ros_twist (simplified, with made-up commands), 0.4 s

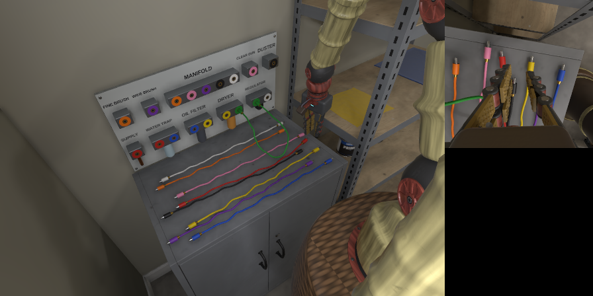R 580 -229 106, 10 -13 -99, -94 -35 -5, 23. Base. Camera -45 309 781, 71 -19 -68, -36 -93 -11

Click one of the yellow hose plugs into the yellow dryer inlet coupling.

twist: {linear: {x: -0.042, y: -0.059, z: -0.068}, angular: {x: -0.01, y: -0.01, z: -0.35}}
gripper: {position: 0.023}
cmd_vel: {linear: {x: 0.000, y: 0.000}, angular: {z: 0.000}}
